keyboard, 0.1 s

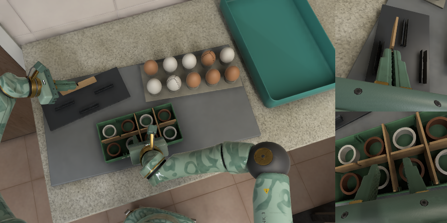R -87 963 243, -26 75 61, 95 10 28, 38. L -340 959 430, 69 64 33, 42 1 -91, 2. Base. Camera 1044, 0 94 33, 100 0 0

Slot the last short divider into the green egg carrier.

R> d8 r6 s1 k2 j3 L> d15 r8 s8 i3 e2 l1 x2
